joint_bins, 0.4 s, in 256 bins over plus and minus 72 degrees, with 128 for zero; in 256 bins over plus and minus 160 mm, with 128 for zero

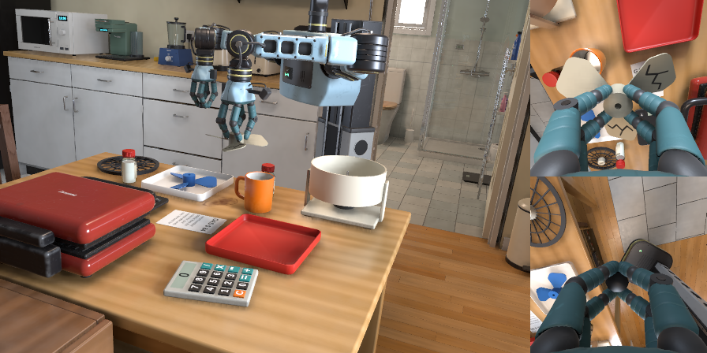R joints 97 55 -92 124 96 -91 -138, 385 -168 204, 0 0 -100, -89 -46 0, 0, tips 20 -6 130, 19 6 131, -19 4 129, -19 -8 129. L joints 110 66 -107 98 98 -90 -120, 480 344 220, 0 -1 -100, 87 49 0, 12, tips 19 13 130, 19 -15 131, -19 -15 131, -19 14 130. Torso joints 658. Base. Camera 972 1450 498, -44 -84 -30, -89 45 6

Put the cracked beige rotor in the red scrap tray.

128 128 128 128 128 128 128 1 128 128 128 128 128 128 128 128 128 128 128 128 115 133 125 105 125 140 128 0 128 128 128 128 128 127 128 128 127 128 128 128 128 128 128 128
